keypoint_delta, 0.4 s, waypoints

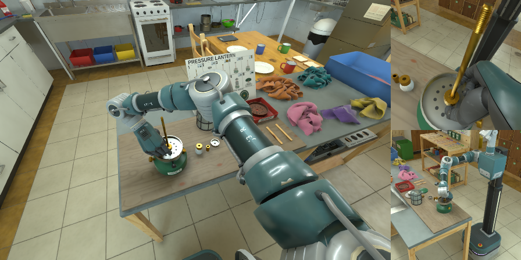R -110 503 359, 36 91 20, 48 0 -88, 22, tips 14 21 124, 15 72 125, 6 44 74, -10 41 66, -21 40 59. Base. Head -20 48. Camera 624, 0 74 67, 100 0 0

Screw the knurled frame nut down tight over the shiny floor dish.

R541500472405500519439500586t502505500i501494499m500500499r500500499l500500499 B500500500
